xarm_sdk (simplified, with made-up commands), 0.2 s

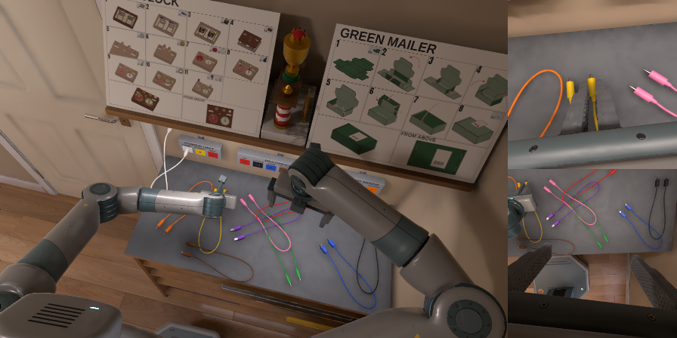R 491 -313 449, 13 -2 -99, -19 -98 0, 128. L 707 -47 30, 60 4 -80, 6 -100 0, 12. Base. Camera 81 -250 1285, 52 8 -85, 21 -98 4
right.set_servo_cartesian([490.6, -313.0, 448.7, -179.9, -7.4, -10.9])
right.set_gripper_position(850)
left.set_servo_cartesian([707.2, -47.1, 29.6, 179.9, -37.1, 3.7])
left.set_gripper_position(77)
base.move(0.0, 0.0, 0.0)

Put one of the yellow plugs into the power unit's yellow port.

right.set_servo_cartesian([490.2, -312.9, 449.1, -179.9, -7.4, -10.9])
left.set_servo_cartesian([686.2, -43.5, 72.4, 179.9, -37.0, 3.7])
left.set_gripper_position(1)
